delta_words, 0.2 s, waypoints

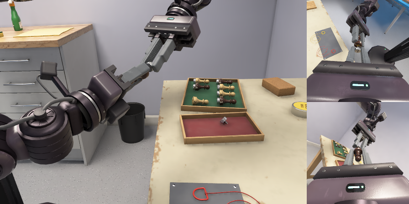R -37 157 464, 61 -15 78, 46 -73 -50, 26. L -11 146 495, -50 57 -65, -79 0 62, 19. Camera 350, -2 43 90, 100 5 0

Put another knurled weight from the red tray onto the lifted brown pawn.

R right 0 close 26 L left 5 down 2 near 7 tipaway 0 close 19
